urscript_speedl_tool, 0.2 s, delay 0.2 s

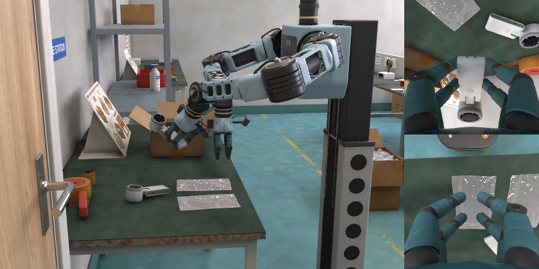R 67 469 1572, -1 100 1, 6 1 -100, 15, tips 19 -16 131, 19 15 131, -19 15 131, -19 -15 131. L -82 400 1495, -39 79 48, -66 13 -74, 30, tips 18 22 130, 19 -24 131, -19 -25 131, -19 22 131. Base. Camera 1328, 0 25 97, 100 1 0

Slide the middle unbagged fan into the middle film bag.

speedl(in_tool([0.000, 0.000, 0.000, 0.00, 0.00, 0.00]), a=5) # right
rq_move(221) # right
set_thumb([0.000, 0.000, 0.000]) # right
set_index([0.000, 0.000, 0.000]) # right
set_middle([0.000, 0.000, 0.000]) # right
set_ring([0.000, 0.000, 0.000]) # right
speedl(in_tool([0.013, -0.030, -0.114, 0.42, -0.36, 0.58]), a=5) # left
rq_move(219) # left
set_thumb([0.000, 0.000, 0.000]) # left
set_index([0.000, 0.000, 0.000]) # left
set_middle([0.000, 0.000, 0.000]) # left
set_ring([0.000, 0.000, 0.000]) # left
set_base([0.000, 0.000, 0.00])
